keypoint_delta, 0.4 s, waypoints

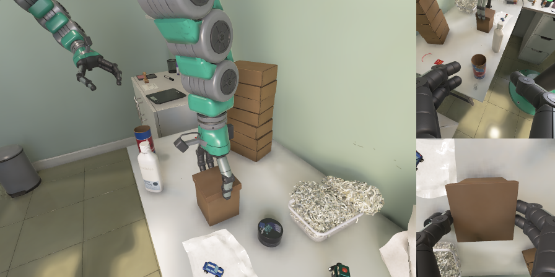R -3 358 406, 1 100 -1, -42 1 91, 82, tips 0 -52 145, 12 47 147, -12 46 146. L -351 207 731, 59 57 -57, -70 0 -72, 71, tips 0 44 145, 12 -43 147, -12 -43 147. Camera 458, -3 52 86, 100 6 0

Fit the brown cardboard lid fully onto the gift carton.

R500514500494500515507499486t500522499i500486499m500483499 L500500500497500497503500503t500501500i500500500m500500500
